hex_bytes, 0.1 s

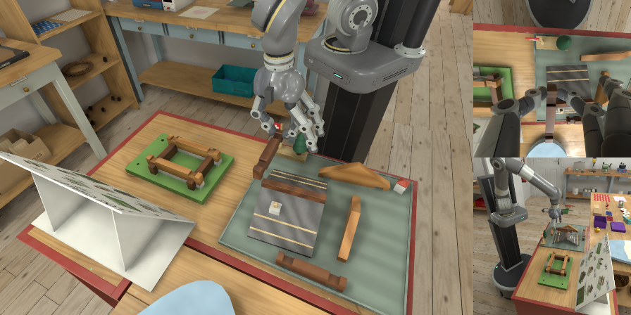R 85 445 529, 7 100 -1, 89 -6 -45, 13, tips 0 -20 175, 30 95 176, 0 17 177, -30 95 176. Camera 633, -4 71 70, 100 5 0

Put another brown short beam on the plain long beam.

7EB6DB826800800800FFF800800800800800800800800800800800800
